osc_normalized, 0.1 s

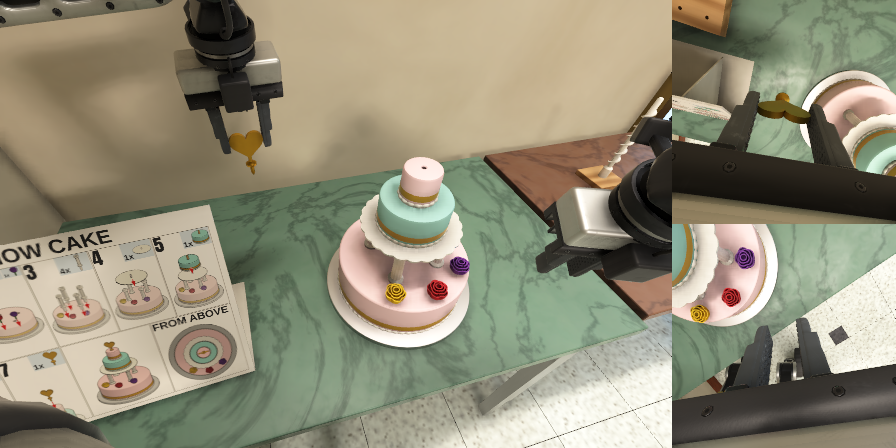R 408 -158 280, 29 5 -96, 17 -98 0, 25. L 455 271 337, 14 11 -99, 61 -79 0, 47. Base. Head 18 46. Camera 116 25 577, 66 21 -72, 31 -95 0

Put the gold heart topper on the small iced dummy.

[0.000, 0.000, 0.000, 0.000, 0.000, 0.000, 0.55, 0.036, -0.139, 0.049, 0.001, 0.000, 0.013, 0.30, 0.000, 0.000, 0.000, 0.000, 0.000]
